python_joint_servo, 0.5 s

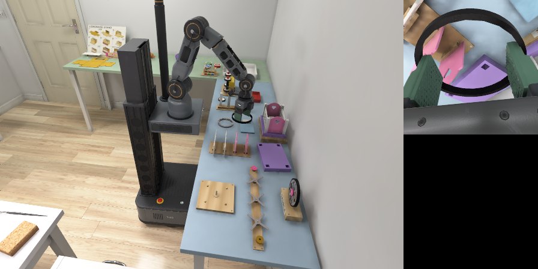R joints 15 11 124 0 44 22, 407 -94 156, 1 0 -100, 60 80 0, 74. Torso joints 474. Base. Camera 265 -1136 785, -5 80 -59, 100 8 2
arm.servo_j([0.264, 0.196, 2.167, -0.004, 0.771, 0.380])
arm.gripper.move(0.074)
torso.move(0.474)
base.move(0.000, 0.000, 0.000)

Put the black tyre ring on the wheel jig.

arm.servo_j([0.618, 0.260, 2.127, 0.000, 0.747, 0.016])
arm.gripper.move(0.077)
